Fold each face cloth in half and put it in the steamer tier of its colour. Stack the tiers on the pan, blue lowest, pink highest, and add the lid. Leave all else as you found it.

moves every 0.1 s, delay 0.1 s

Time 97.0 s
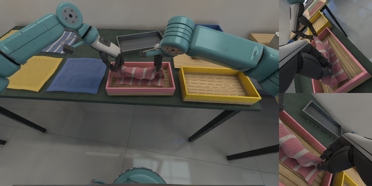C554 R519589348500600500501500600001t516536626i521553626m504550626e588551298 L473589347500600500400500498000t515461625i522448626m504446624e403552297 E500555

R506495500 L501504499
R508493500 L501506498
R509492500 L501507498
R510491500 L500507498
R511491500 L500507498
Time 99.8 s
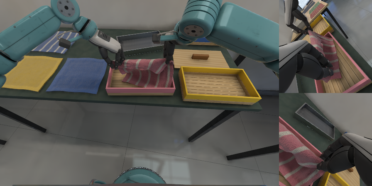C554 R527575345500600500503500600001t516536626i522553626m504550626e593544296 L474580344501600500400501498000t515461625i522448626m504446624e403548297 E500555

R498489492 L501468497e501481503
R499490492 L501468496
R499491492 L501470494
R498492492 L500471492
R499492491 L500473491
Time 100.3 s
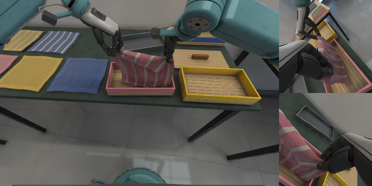C554 R526570341500600500502500600001t516536626i522553626m504550626e593542296 L475563342501600500400501498000t515461625i522448626m504446624e403539298 E500555

R499493492 L501475491
R500494493 L501480492
R500496494 L501484494
R500498496 L500490496
R500499499
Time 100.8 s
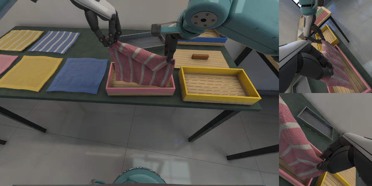C554 R526567337500600500502500600001t516536626i522553626m504550626e593541296 L475552338501600500400501498000t515461625i522448626m504446624e403535298 E500555

hold
hold
hold
hold
hold
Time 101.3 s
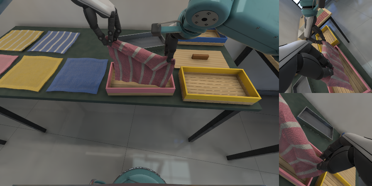C554 R526567337500600500502500600001t516536626i522553626m504550626e593541297 L475552338501600500400501498000t515461625i522448626m504446624e403535298 E500555

hold
hold
hold
hold
hold
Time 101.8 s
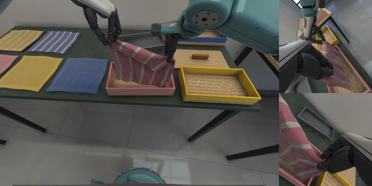C554 R526567337500600500502500600001t516536626i522553626m504550626e593541297 L475552338501600500400501498000t515461625i522448626m504446624e403535298 E500555

hold
hold
hold
hold
hold
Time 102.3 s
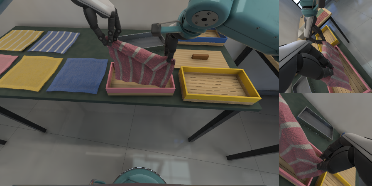C554 R526567337500600500502500600001t516536626i522553626m504550626e593541297 L475552338501600500400501498000t515461625i522448626m504446624e403535298 E500555

hold
hold
R500500498e501497500 L500500491
R500501496e503497499 L500501483
R499501496 L499502481500500501500
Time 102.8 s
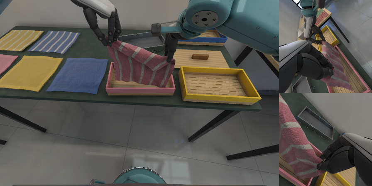C554 R526567337500600500502500600001t516536626i522553626m504550626e594540296 L475552335501600500400501498000t515461625i522448626m504446624e401535297 E500555

R499500497 L499503484
R499501498 L500504489
R500502499 L500505493
R500505501 L500509498e496501498
R500508502 L500513502
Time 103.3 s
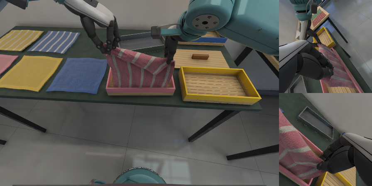C554 R525567336500600500502500600001t516536626i522553626m504550626e594540296 L475554329500600500400500498000t515461625i522448626m504446624e398537295 E500555

R500511503 L500516505
R501512504 L500518506
R501512507 L500518509
R501511509 L501516512
R500510512 L501514517
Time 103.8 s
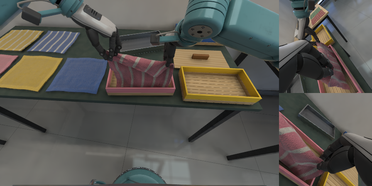C554 R526573338500600500502500600001t516536626i522553626m504550626e594543296 L475563332500600500400500498000t515461625i522448626m504446624e398541296 E500555

R500510514 L500513520
R500510516 L500514523
R501511516 L501514524
R501510515 L501514524
R501510514 L500514523
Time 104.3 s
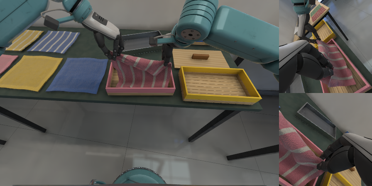C554 R526578346500600499502501600001t516536626i522553626m504550626e593546296 L475570344500600499400500499000t515461625i522448626m504446624e405543299 E500555

R501509514499500500500 L500515522
R501509513498499500500 L501515522
R501509513498500500500 L501516522
R501509513498500500500 L501516522
R501509512497500500500 L501516521
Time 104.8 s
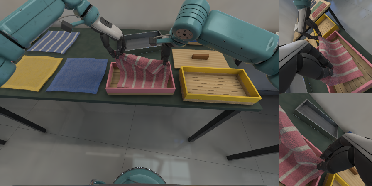C554 R526583353500600497502503600001t516536626i522553626m504550626e590548297 L476578355500600499400500499000t515461625i522448626m504446624e414545302 E500555

R500508510497500501500e495499502 L501516519
R500507507497500501500 L501515514
R500505505497500500500 L501514509
R500505501497500500500 L501513503500500503500
R500503497497500500500 L501512498500500505500
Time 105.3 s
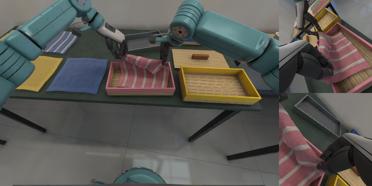C554 R527587357500600491502509600000t516536626i522553626m504550626e588548298 L476586363500600500400500498000t515461625i522448626m504446624e420547304 E500555

R501503492496500500500 L500512494501499506500
R500503488496500500500 L500512491501499506500e493501498
R500503485496500500500 L500511487500500506500e491500497
R500502482496500500500 L500510483500500506500
R500501478495500500500 L499510479500500506500
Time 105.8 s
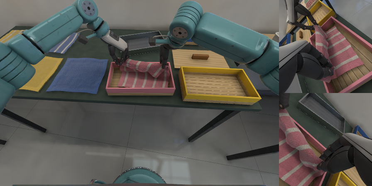C554 R527589351499599484502516599000t516536626i522553626m504550626e589549297 L476593359488599500401488498000t515461625i522448626m504446624e417549303 E500555

R499501477495500500500 L500509478500500505500
R500501485 L500505485
L500502494499500501500
R500500499
hold
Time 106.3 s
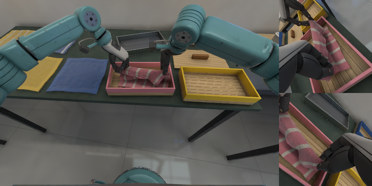C554 R526590343499598479502521598000t516536626i522553626m504549626e591550296 L476596351483598500402483498000t515461625i522448626m504446624e413550302 E500555

R500499500
hold
hold
R500502504502500500500 L500493507
R499503508504500500500 L500486513
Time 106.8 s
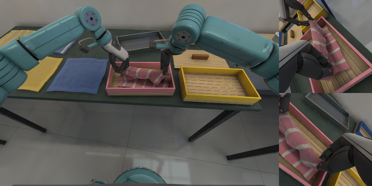C554 R526589344499598479502521598000t516536626i522553626m504549626e591550296 L476596352483598500402483498000t515461625i522448626m504446624e414549302 E500555

R499504511505500500500 L500483516
R500504512505500499500 L500485515
R500505513505499499500 L500487515
R499505513504499500500 L500489515
R500505514504500500500 L500492514
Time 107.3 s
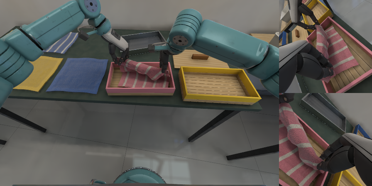C554 R526591349501599487501513599000t516536626i522553626m504550626e590551297 L476588359483599500401483498000t515461625i522448626m504446624e420545304 E500555

R500505514504500500500 L500493514
R500505515504500500500 L500494514501500501500
R500506516504500500500 L500494514
R500506517504500500500e497500502 L500494514
R500506517504500500500 L500496514
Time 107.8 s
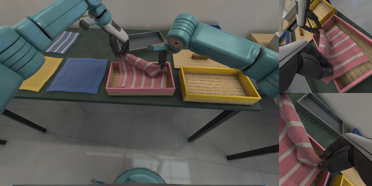C554 R526595358501600495501505600000t516538625i522554626m505544623e588552298 L476584367482598500402482498000t515462625i522448626m504446624e432540307 E500555

R500506518504500500500 L501497516
R500506517503500500500 L500498512e550481499
R501504511502500501500 Le535487497
hold
hold
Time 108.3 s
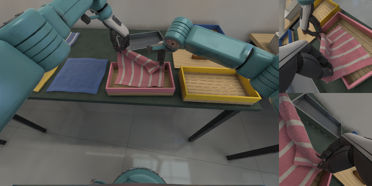C554 R526597366500600500501500600000t516538625i522554626m505544623e585553298 L476583372482598501402482499000t515462625i522448626m504446624e449534306 E500555

R500500500
hold
hold
R500502500 L500503500e491505502
R501504500 L500507499e481510502
R501504501500500499500 L499509497e476512503
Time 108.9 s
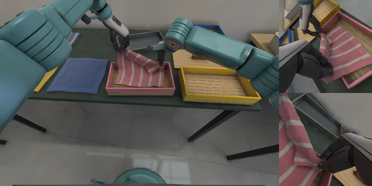C554 R526598366500600500501500600000t516538625i522554626m505544623e585553298 L476584372482598501402482498000t515462625i522448626m504446624e445536307 E500555

R501503501 L499508496500499499500
R500503500 L499509495
R500503500 L499508495
L499508493
R501501499499500500500 L499508491
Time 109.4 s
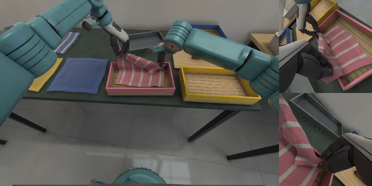C554 R527599366501600500502500600000t516538625i522554626m505544623e585554298 L476588370483598500402483498000t515461625i522448626m504446624e434541307 E500555

R501501498498500500500 L499508489
R501501498497500500500 L499507487
R500501498497500500500 L499507485
R500500498498500500500 L498507485
R501500498498500500500 L498507485
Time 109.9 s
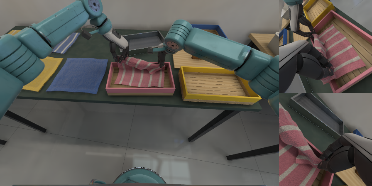C554 R527600365500600496502504600000t516538625i522554626m505544623e585554298 L475592363483598501402483498000t515461625i522448626m504446624e423546305 E500555

R501501498497500500500 L499507485
R501501498 L500508486
R500501498498500500500 L499508487
R500501498498500500500 L499507487
R500501498497500500500 L499507487
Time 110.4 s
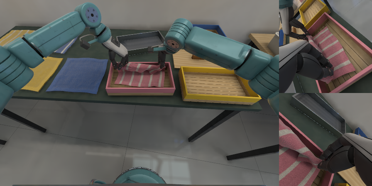C554 R527600364500600492502508600000t515539625i522554626m505544623e585554298 L475596356483598501402483498000t515461625i522448626m504446624e415550302 E500555

R500501497497500500500 L500508487499500500500
R500501497498500500500 L499508487
R500501497498500500500 L499508486
R501501498498500500500 L499507487
R500501499498500500500 L500504492
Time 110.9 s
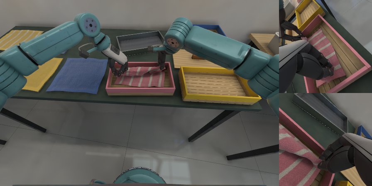C554 R527601362500599487502513599000t515539625i522554626m505544623e584554298 L474600348483598500402483498000t515462625i522448626m504446624e410554299 E500555

hold
R500500500
hold
hold
R500493498499500500500 L500499500
R500487496497500500500 L500497500
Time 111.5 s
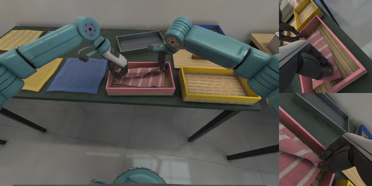C554 R527601362500599486502514599000t515539625i522554626m505544623e584553299 L474601347483598500402483498000t515462625i522448626m504446624e409554299 E500555

R500484494496500500500 L500496500
R500486493495500500500 L499497499
R500487492495500500500 L499497499
R500488492496500500500 L500497499
R499490491496500500500 L500498499500501500500
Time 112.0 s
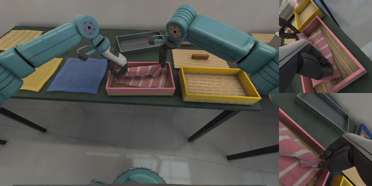C554 R527594359500598479502521598000t515539625i522554626m505544623e584550299 L474600347483598500402483498000t515462625i522448626m504446624e409553299 E500555

R500492490496500500500 L500498499
R499494488496500500500
R500495488496500500500 L500499499
R499496487496500500500 L500499498
R499496485497500500500e505496499 L500499498
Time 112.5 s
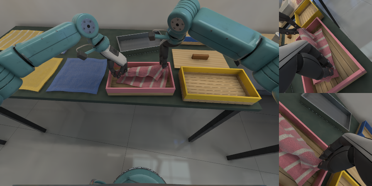C554 R527589352500596472502528596000t515539625i522554626m505544623e585549299 L474598346483599500401483499000t515462625i522448626m504446624e409553299 E500555

R499497483497500500500 L500499498
R499497482497500500500 L500499498
R499498481497500500500 L500499498
R499499482497500500500 L500500498
R500500488
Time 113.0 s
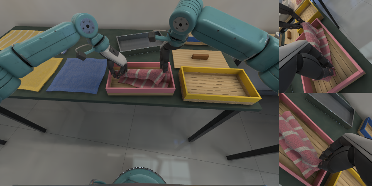C554 R526588343500595467502533595000t515539625i522554626m505544623e588548298 L474598345483599500401483499000t515462625i522448626m504446624e408553299 E500555

hold
L499500500
hold
hold
hold
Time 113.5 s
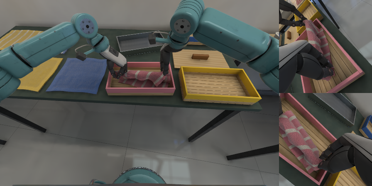C554 R526588341500594466502534594000t515539625i522554626m505544623e588548298 L474598345483599500401483499000t515462625i522448626m504446624e408553299 E500555

R500500500
hold
hold
R500500506501500500500 L500493506501496499500
R500501512503500500500 L501486512501493498500
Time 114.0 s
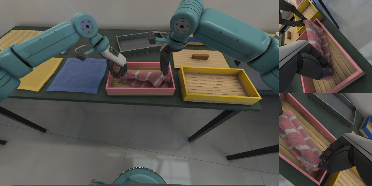C554 R526588341500594466502534594000t515539625i522554626m505544623e588548298 L474598345483599500401483498000t515462625i522448626m504446624e408553299 E500555

R500501514504500500500 L501483515501491498500
R500502514504500500500 L501483514501491498500
R500501513503500500500 L501485514502491498500
R500501513504500501500 L501486514502492497500
R501502513504500501500 L500488514502492497500
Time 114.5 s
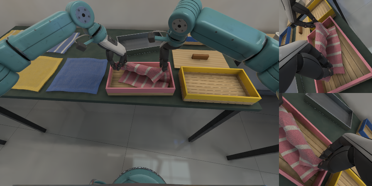C554 R526589348500596471502529596000t515539625i522554626m505544623e586548299 L475590352486599500402487484000t515461625i522448626m504446624e409550300 E500555

R501502513504500500500 L500491513501491498500
R500502512504500500500 L500494513501491498500
R500502512504500500500 L501496513501491498500
R500502511503500500500i498486494 L501497514501490498500
R500502511503500500500 L501499513501489498500
